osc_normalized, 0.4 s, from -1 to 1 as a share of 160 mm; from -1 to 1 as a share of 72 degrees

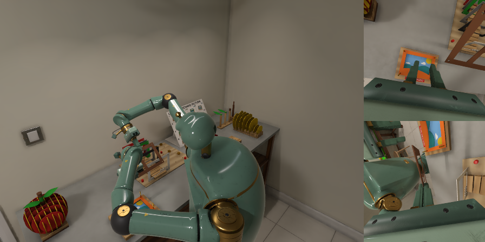R 376 -367 283, -45 56 -70, 39 -58 -71, 0. L 426 -182 226, 21 -34 -92, -80 -59 4, 28. Base. Camera 258 685 952, -10 -89 -44, -99 13 -2

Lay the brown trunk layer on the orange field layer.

[0.031, 0.264, -0.039, 0.111, 0.093, -0.010, 0.99, -0.128, -0.141, 0.249, -0.093, -0.053, 0.003, 0.49, 0.000, 0.000, 0.000]
